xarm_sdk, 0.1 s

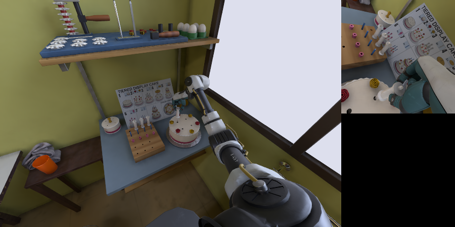R 559 -412 212, 1 2 -100, 82 58 2, 5, tips 16 32 124, 16 59 125, 7 45 63, -10 43 56, -22 41 51. Base. Head -32 40. Camera 65 -50 699, 65 -40 -65, -53 -85 0
arm.set_servo_cartesian([559.2, -412.4, 211.8, 179.0, -0.4, 125.2])
arm.set_gripper_position(48)
arm.move_thumb(15.7, 31.8, 124.0)
arm.move_index(16.3, 59.1, 125.4)
arm.move_middle(6.8, 45.4, 62.7)
arm.move_ring(-10.0, 43.1, 55.8)
arm.move_little(-21.8, 41.4, 51.0)
base.move(0.0, 0.0, 0.0)
head.move(-32.0, 40.1)

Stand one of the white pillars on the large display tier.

arm.set_servo_cartesian([559.6, -413.1, 206.7, 178.8, -0.5, 125.3])
arm.set_gripper_position(0)
arm.move_thumb(17.2, 47.9, 119.0)
arm.move_index(18.1, 43.2, 119.6)
arm.move_ring(-10.1, 43.3, 55.6)
arm.move_little(-21.1, 40.6, 51.7)
base.move(0.1, 0.0, 0.0)
